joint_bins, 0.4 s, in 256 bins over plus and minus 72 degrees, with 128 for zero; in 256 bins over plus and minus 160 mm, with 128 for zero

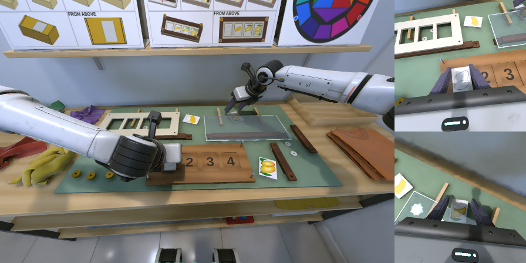R joints 95 32 -103 70 -93 53 21, 694 -182 51, 47 17 -87, 34 -94 0, 68. L joints 102 32 -112 135 -130 82 112, 433 105 44, 60 -1 -80, 2 -100 3, 57. Torso joints 272. Base. Head 0 46. Camera 151 0 443, 70 0 -72, 0 -100 0

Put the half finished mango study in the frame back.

128 128 128 128 128 128 128 135 128 127 128 127 131 128 126 99 128 128 128 128 128 128
